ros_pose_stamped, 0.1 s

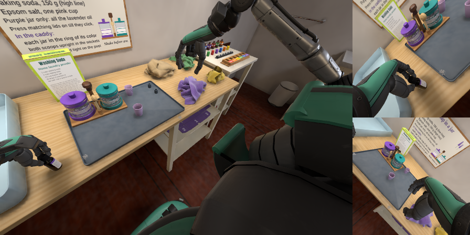R 399 -391 293, 0 0 -100, 97 26 0, 48, tips 15 15 124, 24 78 126, 6 78 125, -10 40 66, -22 39 59. L 503 125 81, -1 -1 -100, -97 25 1, 8, tips 10 -36 122, 25 -62 125, 5 -56 125, -10 -43 56, -22 -42 51. Base. Head -42 42. Camera 116 -56 495, 46 -50 -73, -66 -74 8
right_pose: {position: {x: 0.3986, y: -0.3907, z: 0.2925}, orientation: {x: 0.608, y: 0.794, z: -0.002, w: 0.000}}
right_gripper: {position: 0.0481}
right_thumb: {thumb_x: 0.0147, thumb_y: 0.0148, thumb_z: 0.1240}
right_index: {index_x: 0.0236, index_y: 0.0782, index_z: 0.1257}
right_middle: {middle_x: 0.0059, middle_y: 0.0778, middle_z: 0.1247}
right_ring: {ring_x: -0.0100, ring_y: 0.0404, ring_z: 0.0657}
right_little: {little_x: -0.0215, little_y: 0.0390, little_z: 0.0594}
left_pose: {position: {x: 0.5026, y: 0.1248, z: 0.0813}, orientation: {x: 0.611, y: -0.791, z: 0.000, w: 0.007}}
left_gripper: {position: 0.0081}
left_thumb: {thumb_x: 0.0098, thumb_y: -0.0360, thumb_z: 0.1224}
left_index: {index_x: 0.0253, index_y: -0.0617, index_z: 0.1255}
left_middle: {middle_x: 0.0055, middle_y: -0.0564, middle_z: 0.1255}
left_ring: {ring_x: -0.0101, ring_y: -0.0426, ring_z: 0.0559}
left_little: {little_x: -0.0220, little_y: -0.0422, little_z: 0.0510}
base: {forward: 0.0000, left: 0.0000, turn_left: 0.000}
head: {pan: -0.733, tilt: 0.735}

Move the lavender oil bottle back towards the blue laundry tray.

right_pose: {position: {x: 0.3980, y: -0.3911, z: 0.2924}, orientation: {x: 0.608, y: 0.794, z: -0.002, w: 0.000}}
right_gripper: {position: 0.0480}
right_thumb: {thumb_x: 0.0148, thumb_y: 0.0149, thumb_z: 0.1240}
right_little: {little_x: -0.0216, little_y: 0.0390, little_z: 0.0600}
left_pose: {position: {x: 0.5054, y: 0.1144, z: 0.1160}, orientation: {x: 0.622, y: -0.783, z: -0.005, w: 0.008}}
left_gripper: {position: 0.0002}
left_thumb: {thumb_x: 0.0159, thumb_y: -0.0511, thumb_z: 0.1174}
left_index: {index_x: 0.0213, index_y: -0.0458, index_z: 0.1195}
left_middle: {middle_x: 0.0062, middle_y: -0.0494, middle_z: 0.1229}
left_ring: {ring_x: -0.0103, ring_y: -0.0428, ring_z: 0.0557}
left_little: {little_x: -0.0216, little_y: -0.0422, little_z: 0.0510}
base: {forward: -0.0002, left: -0.0001, turn_left: 0.000}
